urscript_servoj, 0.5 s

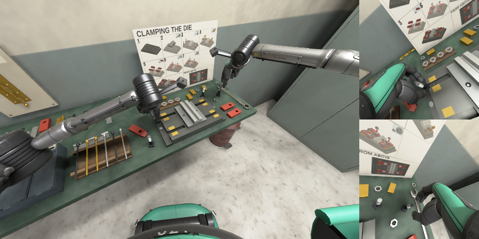R joints 109 47 -109 82 -114 60 -117, 661 -289 85, 0 0 -100, 95 -33 0, 30, tips 15 24 124, 23 69 125, 7 69 125, -10 40 66, -22 39 60. L joints 66 30 -66 117 30 -108 92, 483 56 60, 1 -8 -100, -91 -42 2, 19, tips 15 -29 125, 24 -66 125, 5 -59 125, -10 -42 59, -22 -40 53. Torso joints 231. Base. Camera 143 -8 427, 64 -7 -76, -9 -100 1
servoj([1.8991, 0.8254, -1.8969, 1.4228, -1.9937, 1.0454, -2.0422]) # right
rq_move(176) # right
set_thumb([0.015, 0.024, 0.124]) # right
set_index([0.023, 0.069, 0.125]) # right
set_middle([0.007, 0.069, 0.125]) # right
set_ring([-0.010, 0.040, 0.066]) # right
set_little([-0.022, 0.039, 0.060]) # right
servoj([1.1580, 0.5269, -1.1506, 2.0384, 0.5281, -1.8763, 1.6065]) # left
rq_move(205) # left
set_thumb([0.015, -0.029, 0.125]) # left
set_index([0.024, -0.066, 0.125]) # left
set_middle([0.005, -0.059, 0.125]) # left
set_ring([-0.010, -0.042, 0.059]) # left
set_little([-0.022, -0.040, 0.053]) # left
set_torso([0.231])
set_base([0.000, 0.000, 0.0000])

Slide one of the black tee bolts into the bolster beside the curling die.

servoj([1.8989, 0.8255, -1.8967, 1.4223, -1.9930, 1.0451, -2.0430]) # right
set_index([0.023, 0.068, 0.125]) # right
set_middle([0.007, 0.070, 0.125]) # right
set_ring([-0.010, 0.040, 0.067]) # right
set_little([-0.021, 0.039, 0.060]) # right
servoj([1.1921, 0.4798, -1.1758, 1.9876, 0.5329, -1.9376, 1.5722]) # left
rq_move(176) # left
set_thumb([0.015, -0.024, 0.125]) # left
set_index([0.024, -0.069, 0.125]) # left
set_middle([0.006, -0.068, 0.125]) # left
set_ring([-0.010, -0.041, 0.065]) # left
set_little([-0.021, -0.039, 0.059]) # left
set_base([0.000, 0.000, -0.0003])
